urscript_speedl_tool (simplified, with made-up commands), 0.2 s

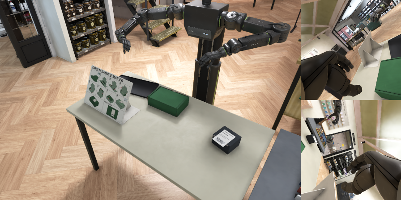R -208 676 1439, -5 61 -79, 61 -61 -51, 31, tips 12 18 105, 18 61 106, 3 61 105, -10 61 102, -24 64 92. L 302 664 1165, -42 91 -4, 90 42 9, 44, tips 13 -11 105, 18 -68 105, 4 -68 105, -11 -68 102, -23 -70 92. Base. Camera 1023, -3 62 78, 100 5 0

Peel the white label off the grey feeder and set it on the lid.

right: speedl(in_tool([0.000, -0.002, -0.001, 0.00, 0.00, 0.00]), a=5)
right: rq_move(157)
right: set_thumb([0.000, 0.000, 0.000])
right: set_index([0.000, 0.000, 0.000])
right: set_middle([0.000, 0.000, 0.000])
right: set_ring([0.000, 0.000, 0.000])
right: set_little([0.000, 0.000, 0.000])
left: speedl(in_tool([0.002, -0.001, 0.000, 0.00, 0.00, 0.00]), a=5)
left: rq_move(117)
left: set_thumb([0.000, 0.000, 0.000])
left: set_index([0.000, 0.000, 0.000])
left: set_middle([0.000, 0.000, 0.000])
left: set_ring([0.000, 0.000, 0.000])
left: set_little([0.000, 0.000, 0.000])
set_base([0.041, 0.010, 0.19])
